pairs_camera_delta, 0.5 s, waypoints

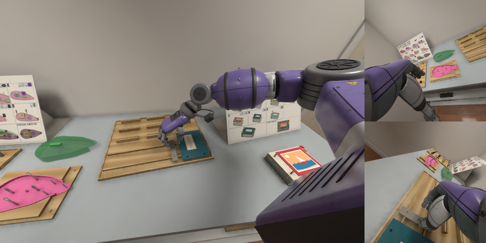R -39 84 505, -3 78 62, -98 11 -19, 26, tips 15 26 124, 21 68 125, 4 67 125, -12 68 122. L -423 136 -28, 0 78 62, 49 55 -68, 96, tips 15 12 123, 21 -106 124, 4 -106 125, -13 -107 122. Base. Head -29 39. Camera 450, 0 -78 -63

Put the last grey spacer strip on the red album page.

R: position x=-3 y=+32 z=+26 rotation rx=+0.1 ry=+0.2 rz=-0.3 grip=-1 thumb thumb_x=+0 thumb_y=+0 thumb_z=-1 | L: position x=+1 y=+0 z=+0 | base forward=+0 left=+0 turn_left=+0.0
